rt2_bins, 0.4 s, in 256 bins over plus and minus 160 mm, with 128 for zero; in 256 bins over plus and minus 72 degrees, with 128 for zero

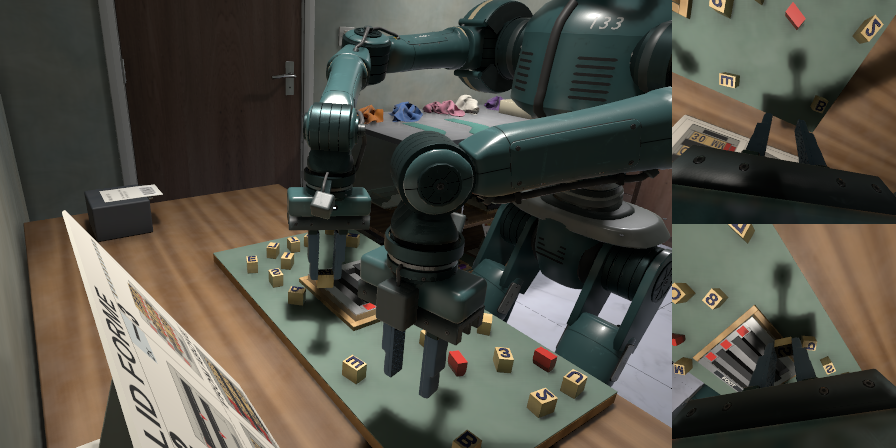R 555 -12 92, 1 -1 -100, 93 -38 1, 23. L 596 235 103, -1 1 -100, -26 96 1, 33. Base. Camera 868 521 423, -48 -79 -39, -86 51 4

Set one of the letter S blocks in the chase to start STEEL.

0 96 92 124 128 129 163 223 128 128 128 128 128 128 179 128 128 128
